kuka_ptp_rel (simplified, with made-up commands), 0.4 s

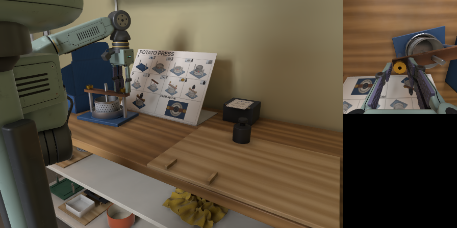R joints -64 106 70 90 73 109 160, 709 142 140, 0 0 -100, 21 98 0, 38. Torso joints 576. Base. Camera -60 -438 356, 85 41 -33, 43 -90 0

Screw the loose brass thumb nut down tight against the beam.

PTP_REL {A1 -1.82, A2 4.70, A3 4.45, A4 0.39, A5 -4.36, A6 -4.79, A7 -48.43}
SET_torso({t1 0.9})
